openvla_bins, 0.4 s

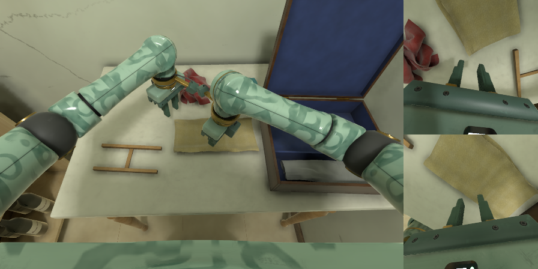R 42 10 579, -10 46 88, 61 -67 42, 30. L -100 -83 638, -1 52 85, -61 67 -42, 30. Base. Head 0 58. Camera 566, 0 -53 -85

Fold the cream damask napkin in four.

101 134 126 134 148 168 69 130 129 129 129 152 166 69 128 128 128 128 128
